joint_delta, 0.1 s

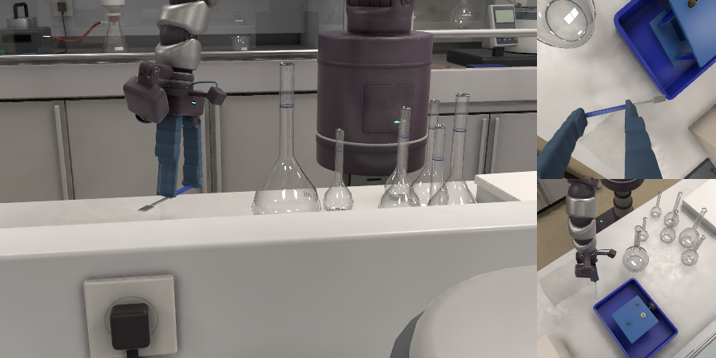R joints 49 24 1 13 4 15 67, 503 -532 85, 17 -12 -98, 85 -48 20, 83. Torso joints 304. Camera 1618 -505 439, -95 13 -29, 14 99 0

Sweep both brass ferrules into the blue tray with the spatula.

R513498488494551506281490
